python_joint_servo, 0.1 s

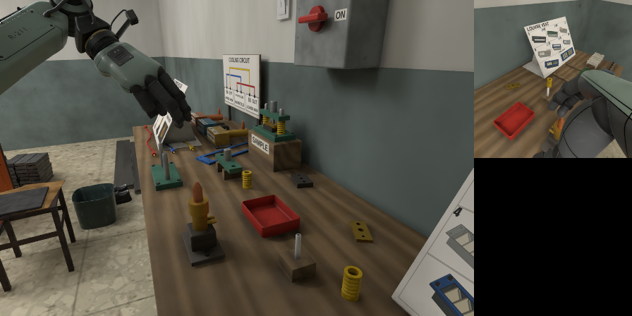R joints -62 9 110 -45 -105 108, 447 350 277, 36 31 -88, 59 -81 -4, 73, tips 20 10 149, 31 101 150, 8 102 150, -13 48 80. Torso joints 827. Camera 562 -252 396, 4 93 -35, 100 -5 -3
arm.servo_j([-1.080, 0.156, 1.911, -0.786, -1.838, 1.888])
arm.gripper.move(0.073)
arm.move_thumb(0.020, 0.010, 0.149)
arm.move_index(0.031, 0.101, 0.150)
arm.move_middle(0.008, 0.102, 0.150)
arm.move_ring(-0.013, 0.048, 0.080)
torso.move(0.827)

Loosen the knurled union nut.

arm.servo_j([-0.995, 0.186, 1.819, -0.743, -1.902, 1.828])
arm.gripper.move(0.060)
arm.move_thumb(0.020, 0.016, 0.149)
arm.move_index(0.031, 0.098, 0.150)
arm.move_middle(0.008, 0.099, 0.149)
arm.move_ring(-0.013, 0.048, 0.078)
